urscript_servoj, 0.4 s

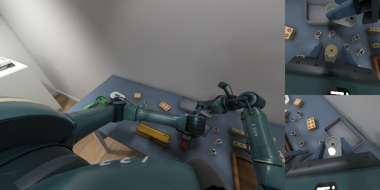R joints 37 11 -17 79 -130 81 -44, 592 -87 950, 31 60 -74, 89 -45 0, 51. L joints 52 8 -80 97 -164 82 68, 481 -73 918, 62 -16 -77, -26 -97 -1, 62. Torso joints 467. Base. Camera 103 35 1399, 65 32 -69, 44 -90 0
servoj([0.6521, 0.1862, -0.3010, 1.3708, -2.2639, 1.4200, -0.7660]) # right
rq_move(137) # right
servoj([0.9124, 0.1477, -1.4015, 1.6856, -2.8656, 1.4241, 1.1898]) # left
rq_move(111) # left
set_torso([0.467])
set_base([0.000, 0.000, 0.0000])

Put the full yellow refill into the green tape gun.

servoj([0.6528, 0.1862, -0.3006, 1.3715, -2.2632, 1.4209, -0.7656]) # right
rq_move(160) # right
servoj([0.9311, 0.1379, -1.4480, 1.6510, -2.8549, 1.3928, 1.2355]) # left
set_base([0.000, 0.000, 0.0002])
